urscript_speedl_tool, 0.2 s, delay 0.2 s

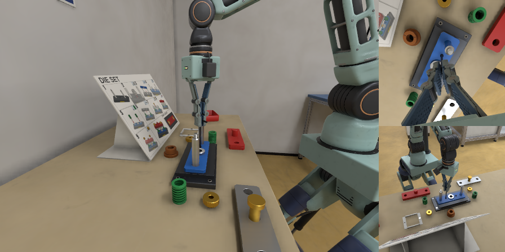R 32 142 507, 0 100 -1, 85 0 52, 4. Base. Camera 272, 0 30 95, 100 1 0

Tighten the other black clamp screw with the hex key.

speedl(in_tool([0.000, 0.000, 0.000, 0.01, 0.02, 2.22]), a=5)
rq_move(255)
set_base([0.000, 0.000, 0.00])
